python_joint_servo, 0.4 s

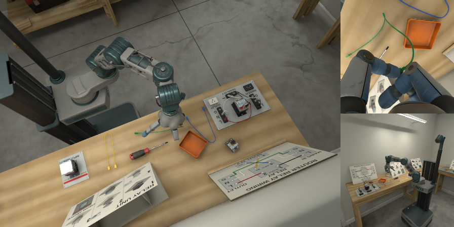R joints -8 65 37 58 41 78 -1, 412 -422 1033, -7 -14 -99, -12 -98 15, 0, tips 0 -6 136, -24 0 98, 0 13 133, -126 0 136. Torso joints 575. Base. Camera 346 -740 1996, 8 38 -92, 92 -38 -7
arm.servo_j([-0.142, 1.140, 0.640, 1.005, 0.717, 1.367, -0.017])
arm.gripper.move(0.000)
arm.move_thumb(0.000, -0.006, 0.136)
arm.move_index(-0.024, 0.000, 0.098)
arm.move_middle(0.000, 0.013, 0.133)
arm.move_ring(-0.126, 0.000, 0.136)
torso.move(0.575)
base.move(0.000, 0.000, 0.000)

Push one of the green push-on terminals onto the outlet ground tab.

arm.move_thumb(0.000, -0.003, 0.133)
arm.move_index(-0.023, 0.000, 0.099)
arm.move_middle(0.000, 0.009, 0.130)
